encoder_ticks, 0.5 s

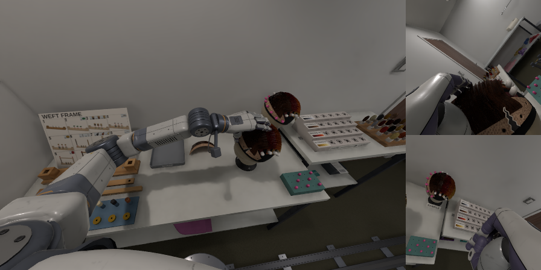R joints 150 71 -104 93 98 -98 22, 456 -426 574, 0 0 -100, 100 0 0, 0, tips 21 44 81, 17 48 125, 6 44 75, -10 40 66, -22 39 59. L joints 60 32 -63 113 54 -34 -2, 535 -77 299, 44 -47 -77, -15 80 -58, 96, tips 15 14 122, 21 -110 122, 4 -107 124, -12 -106 121, -28 -101 104. Torso joints 692. Base. Head 13 44. Camera 130 19 657, 70 17 -70, 23 -97 0
3754,2856,870,3107,3161,935,2294,0,21,44,81,17,48,125,6,44,75,-10,40,66,-22,39,59,2732,2410,1329,3331,2667,1656,2026,96,15,14,122,21,-110,122,4,-107,124,-12,-106,121,-28,-101,104,692,0,0,2048,2200,2550

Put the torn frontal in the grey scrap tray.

3754,2856,870,3107,3161,935,2295,0,21,44,81,17,48,125,6,43,75,-10,40,66,-22,39,59,2739,2420,1336,3348,2674,1645,2034,93,14,9,123,21,-103,124,4,-106,125,-12,-103,122,-28,-101,104,692,0,0,2048,2200,2549
